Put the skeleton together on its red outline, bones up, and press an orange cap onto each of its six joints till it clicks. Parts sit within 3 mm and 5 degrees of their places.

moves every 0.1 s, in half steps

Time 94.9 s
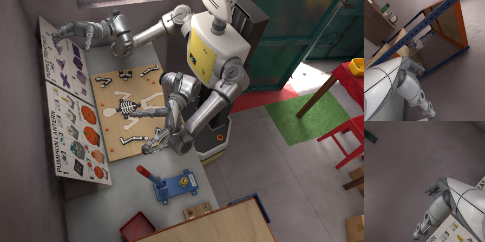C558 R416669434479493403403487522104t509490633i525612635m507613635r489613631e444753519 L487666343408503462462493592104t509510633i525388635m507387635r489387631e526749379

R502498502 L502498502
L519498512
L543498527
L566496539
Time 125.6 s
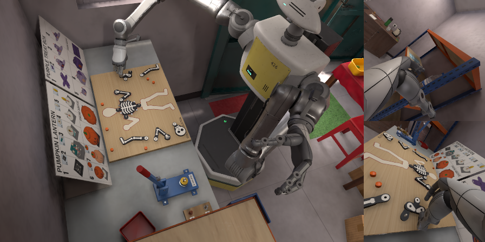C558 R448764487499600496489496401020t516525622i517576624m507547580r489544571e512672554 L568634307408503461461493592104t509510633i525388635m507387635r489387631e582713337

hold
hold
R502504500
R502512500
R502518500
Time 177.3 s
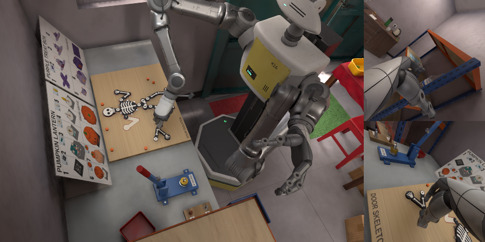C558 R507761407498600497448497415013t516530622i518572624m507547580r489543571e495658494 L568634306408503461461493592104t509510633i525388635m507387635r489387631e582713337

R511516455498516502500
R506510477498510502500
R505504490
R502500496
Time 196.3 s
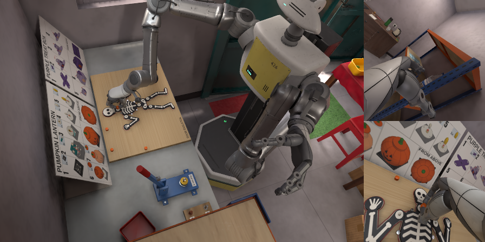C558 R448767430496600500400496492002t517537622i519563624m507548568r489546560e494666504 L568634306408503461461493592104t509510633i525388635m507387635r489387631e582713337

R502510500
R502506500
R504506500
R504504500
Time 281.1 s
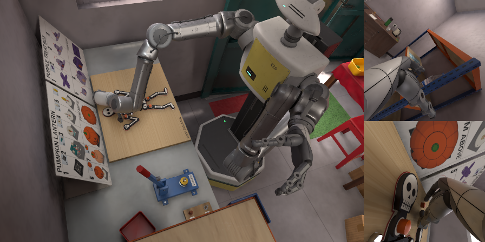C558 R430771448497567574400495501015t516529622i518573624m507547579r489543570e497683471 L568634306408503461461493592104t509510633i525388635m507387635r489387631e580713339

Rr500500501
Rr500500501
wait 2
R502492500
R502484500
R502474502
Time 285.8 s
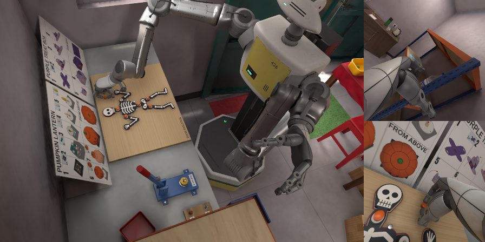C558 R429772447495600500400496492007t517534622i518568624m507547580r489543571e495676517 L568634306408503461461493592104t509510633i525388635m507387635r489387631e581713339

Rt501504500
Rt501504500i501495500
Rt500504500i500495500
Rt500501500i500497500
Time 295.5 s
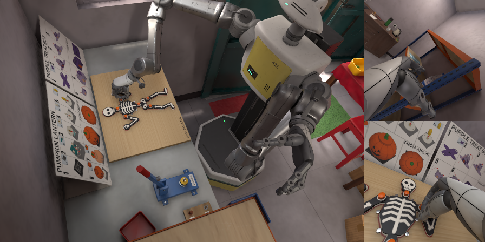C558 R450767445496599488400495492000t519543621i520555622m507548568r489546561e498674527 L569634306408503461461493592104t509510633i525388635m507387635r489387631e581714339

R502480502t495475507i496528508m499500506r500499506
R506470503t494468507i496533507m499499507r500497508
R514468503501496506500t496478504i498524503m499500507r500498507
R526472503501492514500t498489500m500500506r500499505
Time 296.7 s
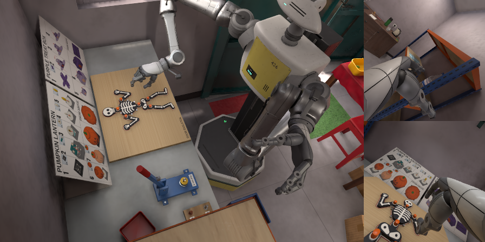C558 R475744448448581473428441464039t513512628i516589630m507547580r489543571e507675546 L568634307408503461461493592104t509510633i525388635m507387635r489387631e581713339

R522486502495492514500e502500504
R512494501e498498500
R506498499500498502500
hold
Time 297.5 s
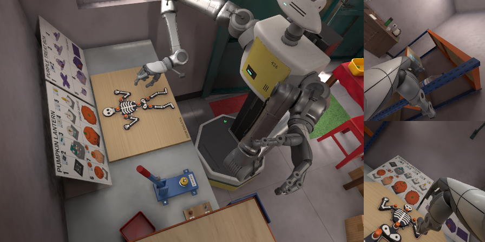C558 R478742448444577469433436463038t513513628i516589630m507547580r489543571e507676547 L568634307408503461461493592104t509510633i525388635m507387635r489387631e581713339

hold
hold
hold
hold
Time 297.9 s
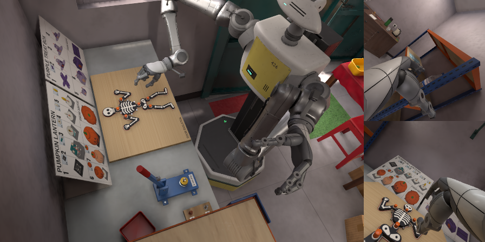C558 R478742448444577469433436463038t513513628i516589630m507547580r489543571e507676547 L568634307408503461461493592104t509510633i525388635m507387635r489387631e581713339

done
